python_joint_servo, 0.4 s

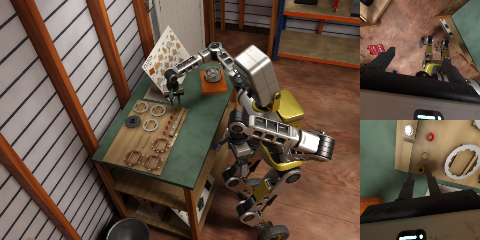R joints 68 87 -77 103 88 -83 -67, 363 -458 64, -1 1 -100, 99 -12 -1, 30. L joints 7 142 28 94 -31 109 -154, 283 287 466, 0 0 -100, 0 -100 0, 110. Torso joints 368. Base. Camera 573 967 1527, -10 -66 -75, -96 26 -10
right.servo_j([1.194, 1.516, -1.340, 1.792, 1.528, -1.441, -1.172])
right.gripper.move(0.030)
left.servo_j([0.117, 2.487, 0.490, 1.646, -0.533, 1.905, -2.683])
left.gripper.move(0.110)
torso.move(0.368)
base.move(0.000, 0.000, 0.000)

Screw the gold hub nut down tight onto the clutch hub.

right.servo_j([1.162, 1.499, -1.358, 1.776, 1.511, -1.394, -1.230])
